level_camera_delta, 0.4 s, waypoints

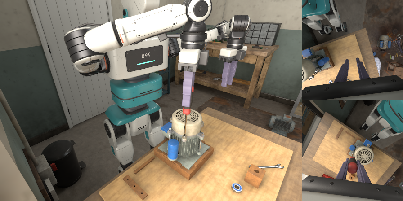R 111 266 474, 0 100 0, 36 0 93, 29. L 352 327 738, 0 100 0, 83 0 56, 30. Base. Camera 597, -1 49 87, 100 2 0

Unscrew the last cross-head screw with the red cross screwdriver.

R500498500500498500472 L500500500
